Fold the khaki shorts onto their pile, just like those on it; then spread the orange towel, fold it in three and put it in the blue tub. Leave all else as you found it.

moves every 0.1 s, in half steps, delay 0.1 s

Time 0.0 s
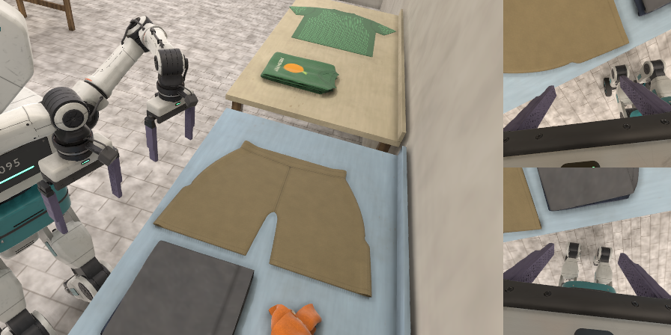C542 R440668382500600500442500419128e381613337 L471678456500600500442500419128e440625523

hold
B500500502
B500500507
B500500513
B500500520
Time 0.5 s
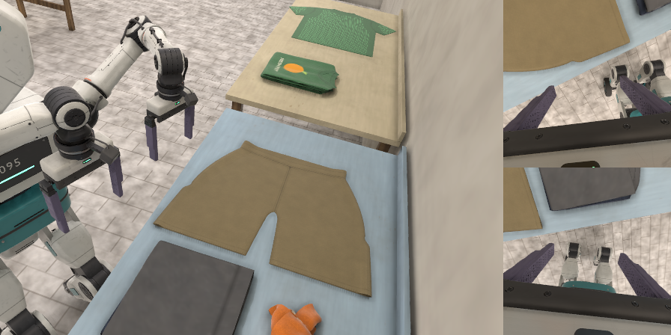C542 R441668385500600500444500417128e383613338 L470678459500600500444500417128e438625525

B500500526
B500500533
R501500502 L500500503 B500500539
B500500545
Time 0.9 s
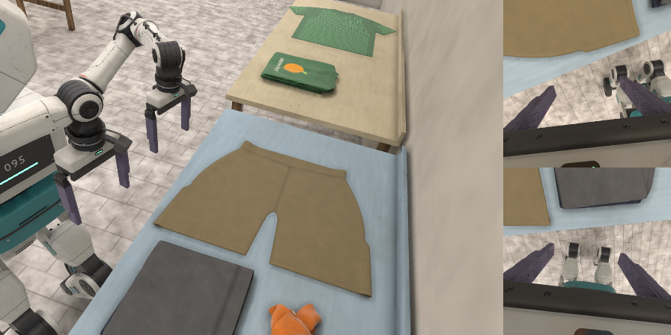C542 R444668392500600500452500412128e391613341 L467678469500600500452500412128e428625532

B500500550
B500500555
B500500560
B500500564
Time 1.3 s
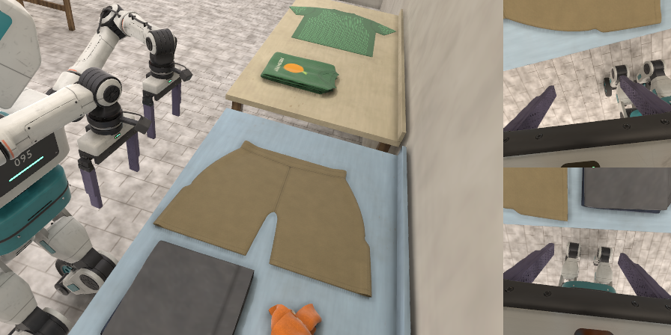C542 R449668410500600500470500405128e405613348 L457678490500600500469500405128e409625543

B500500568
B500500572
L498500501 B500500576
R498500501 B500500578
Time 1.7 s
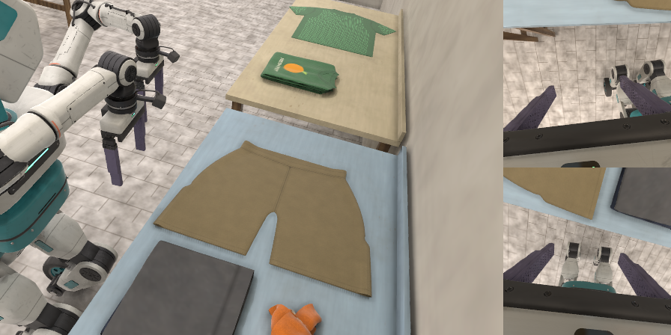C542 R451668428500600500489500401128e421613360 L442678508500600500488500401128e382625551

B500500580
B500500582
B500500583
B500500583
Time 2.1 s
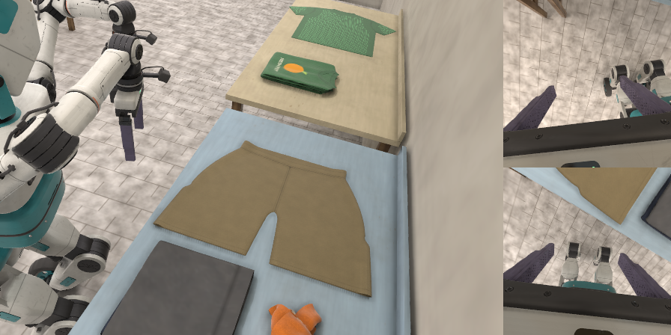C542 R446668454500600500517500401128e436613378 L416678528500600500517500401128e350625554

B500500583
B500500583
B500500582
B500500580
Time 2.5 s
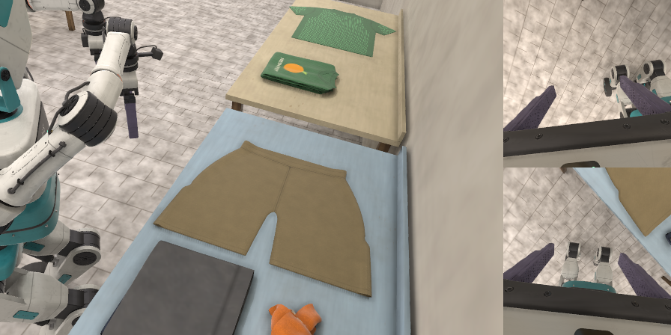C542 R436668476500600500541500409128e445613399 L388678540500600500541500409128e318625548

B500500578
B500500576
B500500573
B500500569
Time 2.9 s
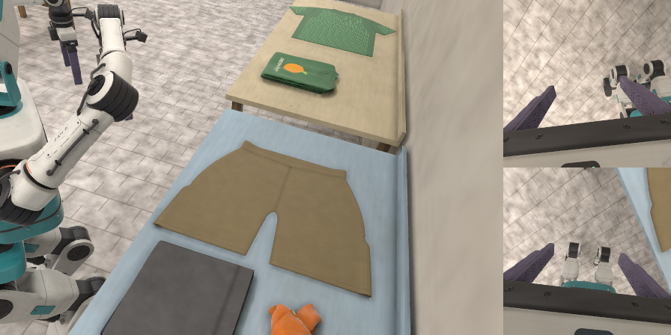C542 R424668491500600500559500419128e449613421 L364678544501600500559500419128e291625535

B500500565
B500500561
B500500556
B500500551
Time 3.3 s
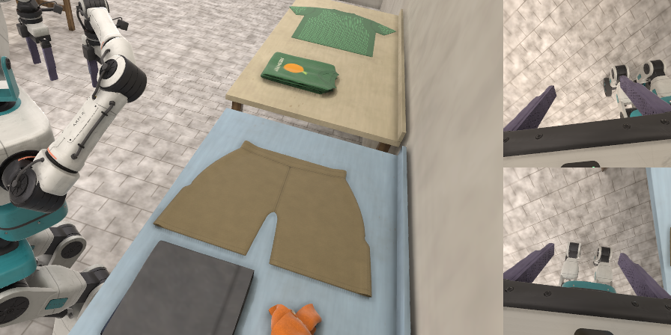C542 R411668502500600500573500432128e448613438 L342678543500600500573500432128e271625520

L503500500 B500500546
B500500540
B500500533
R503500500 B500500527
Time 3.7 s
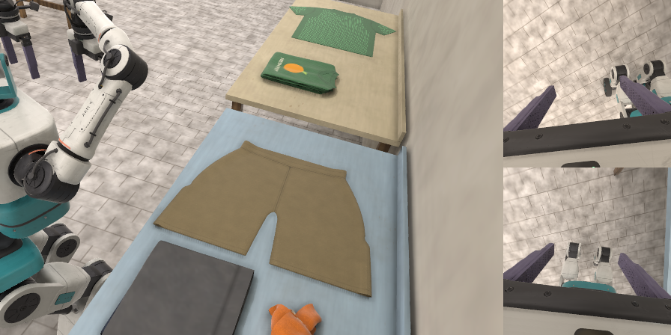C542 R401668508500600500581500441128e446613449 L328678540500600500581500441128e261625509

B500500521
B500500515
B500500508
L503500500 B502500503
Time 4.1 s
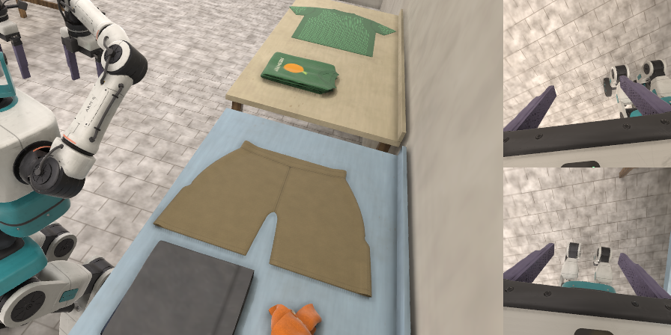C542 R397668510500600500584500445128e445613453 L322678538500600500584500445128e257625504

B511500500
B523500500
R503502503 B536500500
B546500500
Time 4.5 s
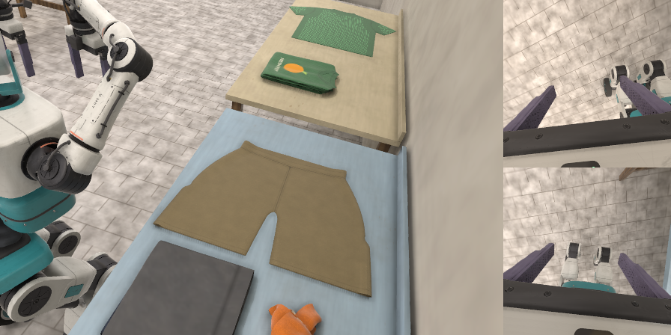C542 R403668520500600500584500445128e450613461 L329678548500600500584500445128e262625512

B554500500
B560500501
B562500501
B562500501
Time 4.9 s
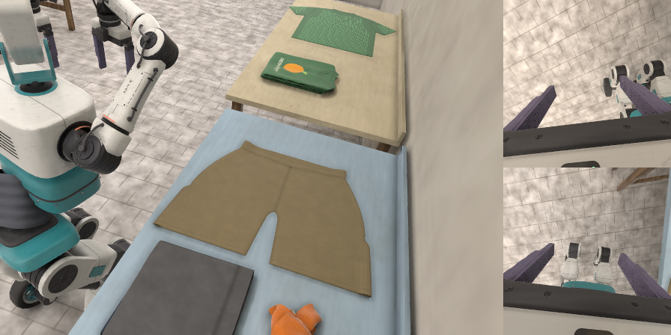C542 R416668539500600500584500446128e464613483 L341678567500600500584500445128e276625533

B558500500
B553500500
B545500500
B535500501
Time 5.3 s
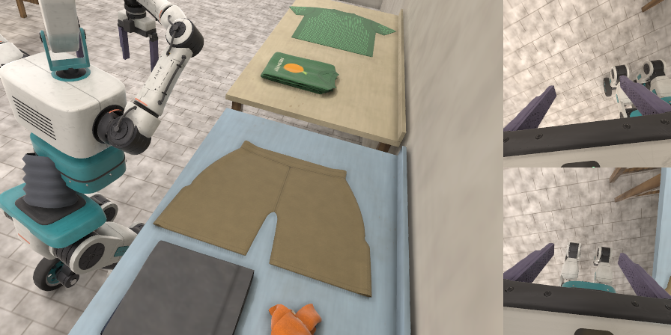C542 R429668559500600500584500446128e477613503 L354678588500600500584500445128e289625553

B522500500
L497498497 B510500500
B502500497
B501500491
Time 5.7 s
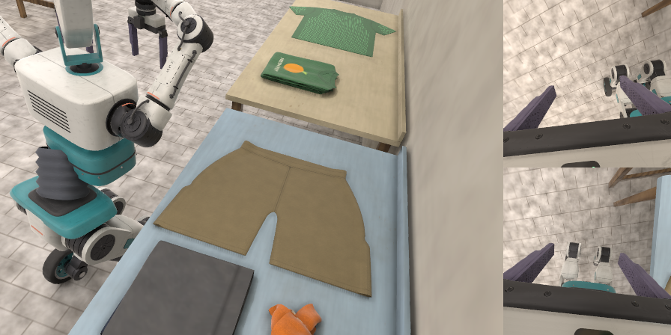C542 R433668564500600500584500445128e480613508 L358678593500600500583500445128e292625558

B503500483
B505500475
B506500467
R502500499 L501500502 B508500459
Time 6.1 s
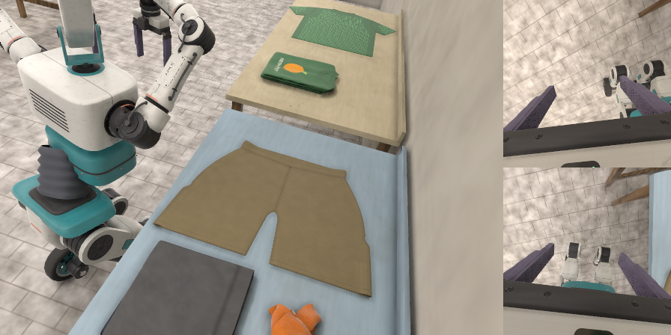C542 R439668563500600500580500439128e483613503 L367678596500600500579500439128e299625567

B509500453
L503500500 B510499447
B511499441
B512499436
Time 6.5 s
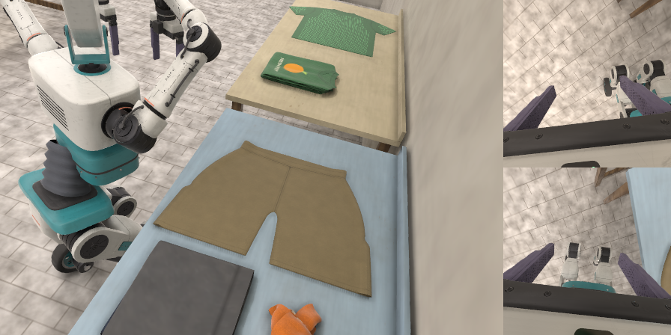C542 R457668556500600500567500426128e488613491 L392678603500600500567500426128e317624584

R502500499 B513500431
B514499427
B514499424
L503500500 B514499421
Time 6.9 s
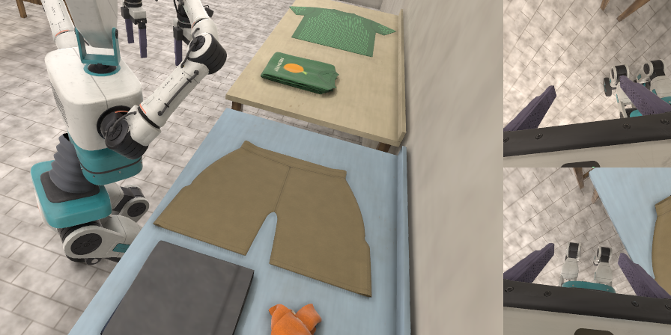C542 R474668546500600500551500414128e492613474 L420678605500600500551500414128e346624603

B515499419
L500500500 B515499418
B515499418
B515499419
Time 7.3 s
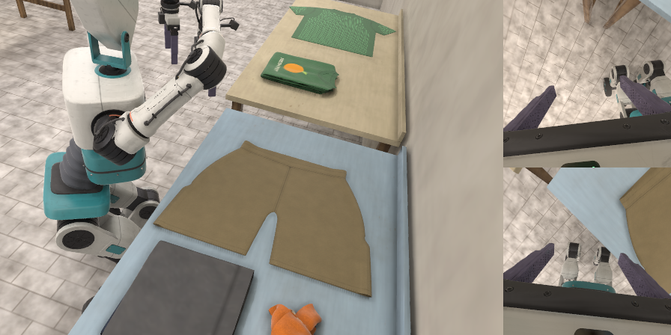C542 R494668526500600500525500403128e492613454 L458678598500600500525500403128e382624616

B515499420
B515499422
B514499424
B513499428
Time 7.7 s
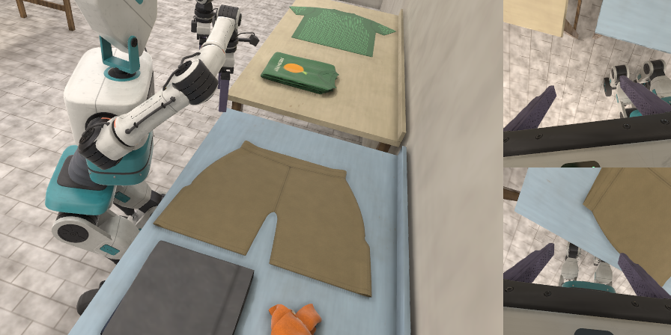C542 R506668506500600500501500400128e487613436 L489678584500600500501500400128e419624619

B512499432
B512499437
B511499442
B510500448
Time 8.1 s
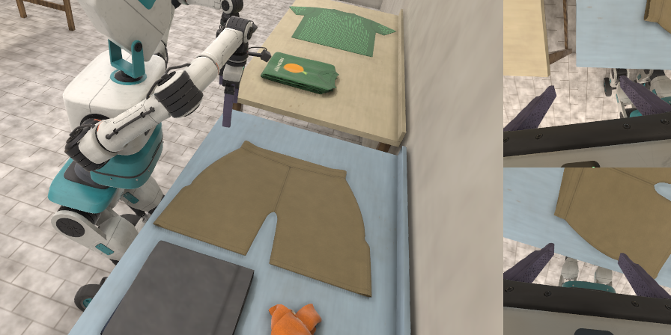C542 R512668487500600500483500402128e480613422 L510678567500600500482500402128e449624615

L498500501 B508500455
B507500462
B506500469
R501500502 B504500476
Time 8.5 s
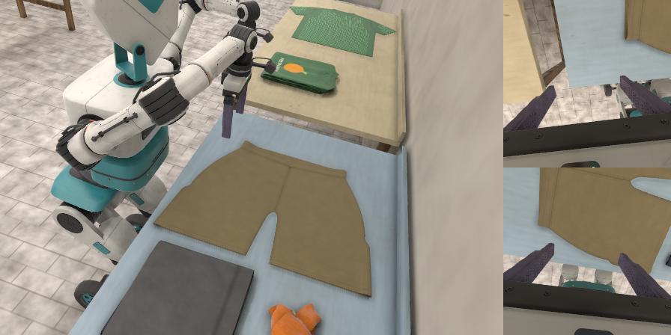C542 R514668477500600500472500404128e474613415 L520678557500600500472500404128e467624610

L498500501 B503500484
R500500503 B501500492
hold
hold
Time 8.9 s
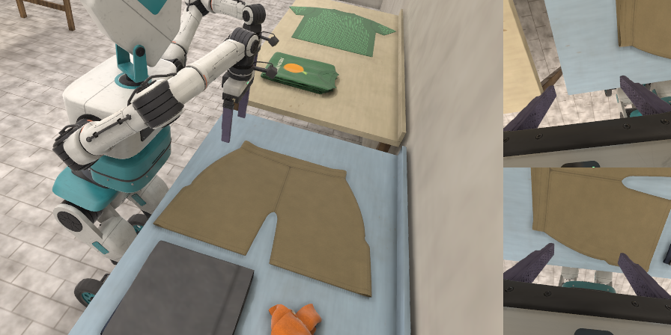C542 R514668475500600500470500405128e473613414 L522678555500600500470500405128e471625609

hold
hold
B502500500
B510500503
B521500506
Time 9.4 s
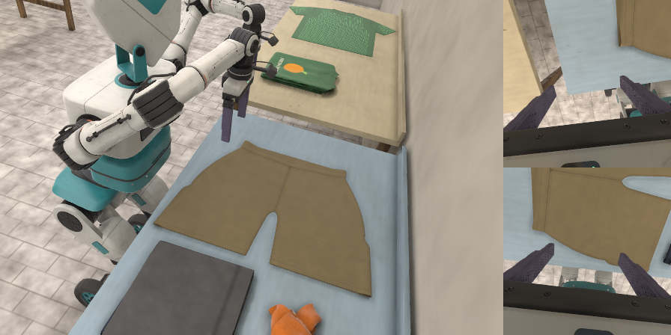C542 R516668475500600500470500405128e474613414 L523678554500600500470500405128e472625608

B527500507
B521500505
hold
hold
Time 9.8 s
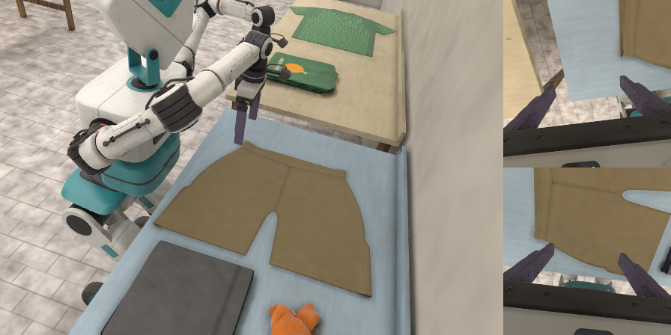C542 R525668474500600500471500404128e484613412 L531678553500600500471500404128e479625607

hold
hold
hold
hold
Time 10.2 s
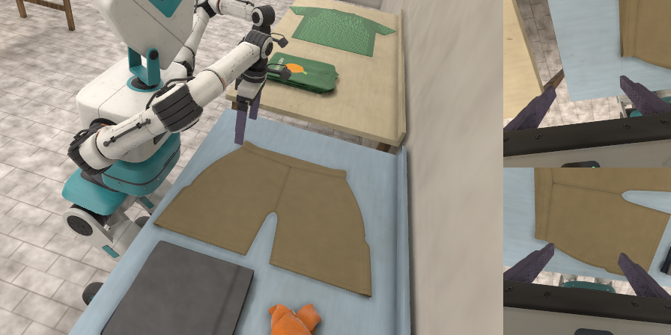C542 R524668474500600500471500404128e483613412 L530678553500600500471500404128e478625607

hold
L501500502
L505500503497498500500
L509500508495496497500
L514500511492494496500
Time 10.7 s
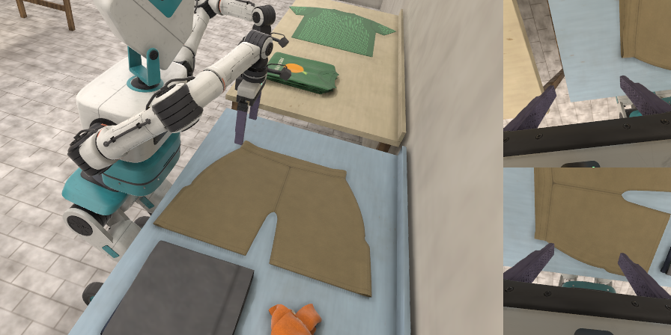C542 R524668474500600500471500404128e483613412 L531678555502600497473498404128e478627608

L520500515488492494500e493526516
L525502518487490493500
L529504520484488493500
L534506519482488494500
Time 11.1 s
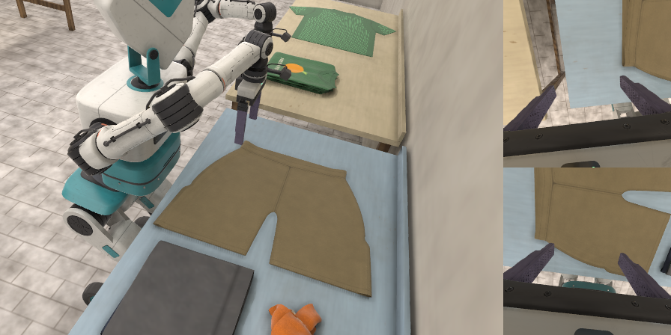C542 R524668474500600500471500404128e483613412 L536678558506599487480489403128e477635613

L538510518482488494500e504552517
L542514517481488492500e505558516
L546518512479490494500e514568514
L551522503479492494500e525570508
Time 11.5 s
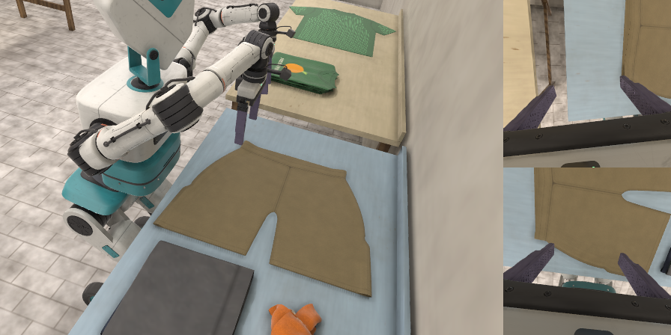C542 R524668474500600500471500404128e483613412 L547682562513595471488472405128e479649616

L555524492481494495500e535572502
L557524482481496495500e545566495
L560526469483500495500e551564487
Re500496500 L563522457486502496500e562554475
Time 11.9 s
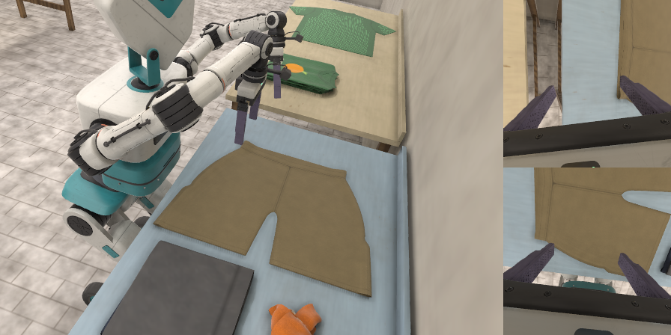C542 R524668474500600500471500404128e483613412 L558686558517590459488461409128e489664615

L566516442491506495500e572538468
L566508432495508494500e575526460
L562502424499510493500e575518452
L557496418502510490500e574502448
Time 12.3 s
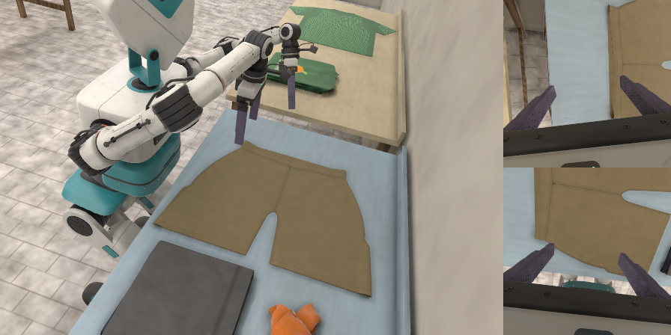C542 R524668474500600500471500404128e483613412 L572689544517587454481457412128e506671606

L552492412507510492500e568488445
L546490411511508494500e568480437
L538488413513508494500e562468437
Re502504499 L529488418516506495500e554462436
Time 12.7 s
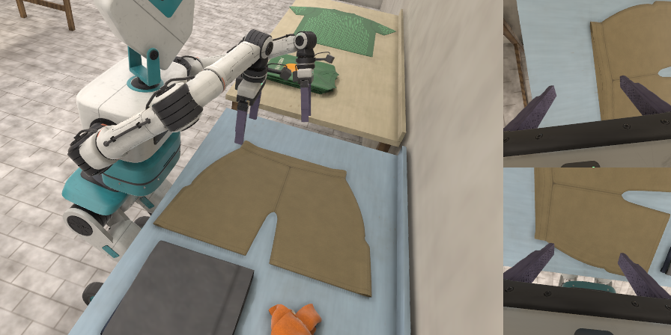C542 R524668474500600500471500404128e483613412 L582687524517590460473465410128e521666592

L525484426518504493500e547454434
L522480436519502492500e535450441
L521476447520500489500e526448446
L519474456521498488500e520450445
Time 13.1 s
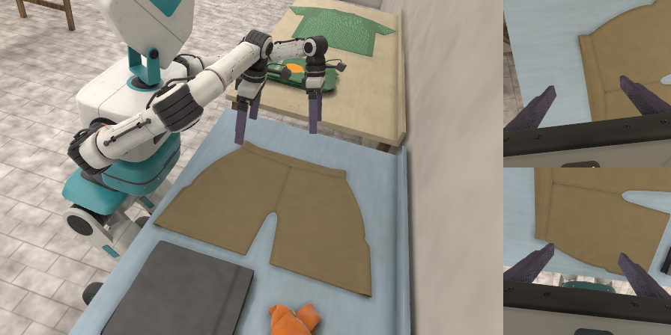C542 R524668474500600500471500404128e483613412 L588682509523594475470482406128e530655578

L516474466518498488500e513454453
L514474473517498489500e507458461
L513476481514498489500e503464469
L510480487511498491500e503474475
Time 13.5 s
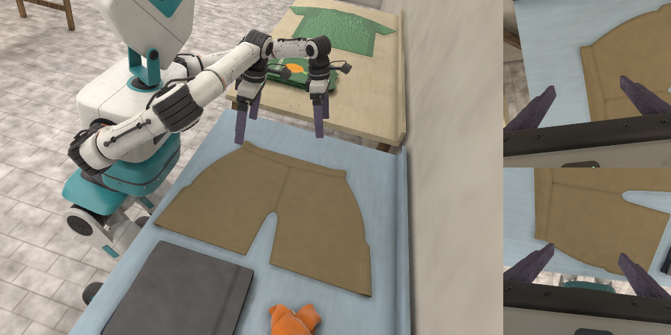C542 R524668474500600500471500404128e483613412 L591677503530594487471497404128e532646568

L507486492508498494500e500482484
L503492495503498495500e499488493
hold
L500500500500500500500
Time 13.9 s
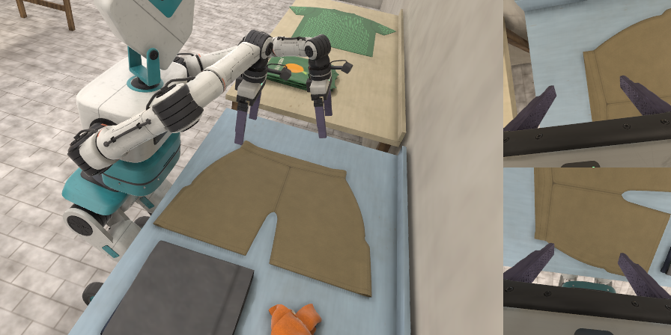C542 R524668474500600500471500404128e483613412 L592675502533594490472500404128e532643566

L500500500
hold
R500500497500500500460 L500500500500500500460
R506500482499500496460 L502502499500500500460
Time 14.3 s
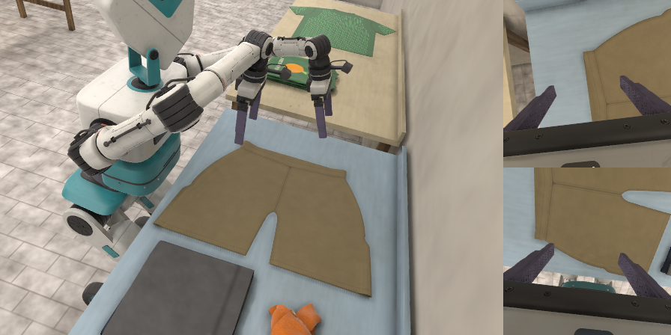C542 R524668473501600500471500404128e483613412 L592675503533594491472500404128e532643566

R513502462498500491460 L505506496500500500460
R520502435496500485500 L509510492499500498500
R526504417493500482460 L512514493499500498460
R532506412493500482466e470500437 L512516493499500498468
